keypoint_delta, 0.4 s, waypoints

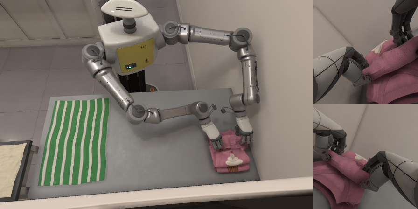R 369 967 245, 32 90 -30, 31 -40 -86, 29, tips 15 27 134, 25 72 135, 7 73 135, -12 73 132. L 512 969 263, 15 92 -38, -23 40 89, 28, tips 15 -28 134, 25 -72 135, 6 -72 135, -11 -73 131. Base. Camera 1844, 3 89 45, 100 -3 0

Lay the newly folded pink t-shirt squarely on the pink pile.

R502496497492505514498502497t500497500i500505500m500506500r500505500 L502497497495505514498502498t500503500i500496500m500495500r500496500 B500500500
